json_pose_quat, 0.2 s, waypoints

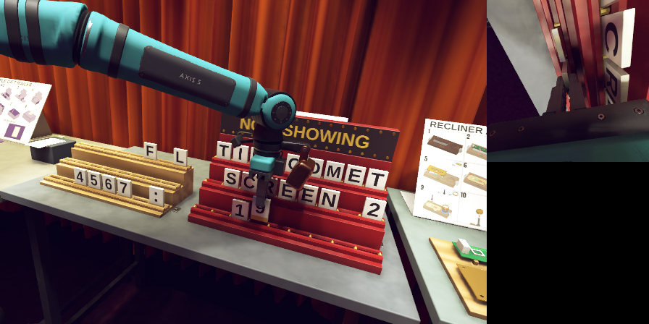R 356 -564 98, 0 0 -100, 98 -21 0, 7. Camera -261 -570 400, 94 9 -32, 12 -99 9
{"arm": {"position": [0.356, -0.564, 0.098], "rotation": [0.000, 0.776, 0.630, 0.000], "gripper": 0.007}}

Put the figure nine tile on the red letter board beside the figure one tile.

{"arm": {"position": [0.356, -0.564, 0.093], "gripper": 0.000}}
